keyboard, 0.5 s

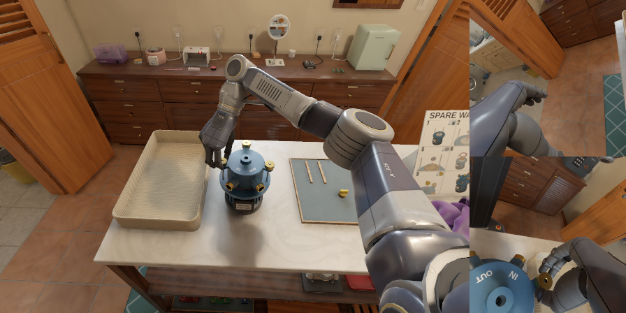R -32 433 420, 0 100 0, -56 0 -83, 20, tips 15 27 124, 24 61 126, 6 62 126, -10 43 55, -22 42 51. L -492 333 180, 0 100 0, 53 1 -85, 96, tips 15 12 123, 21 -106 124, 4 -106 125, -13 -107 122, -28 -104 102. Base. Head -12 45. Camera 641, 1 70 71, 100 -1 0

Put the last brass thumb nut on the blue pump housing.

R> a1 r1 e38 x15
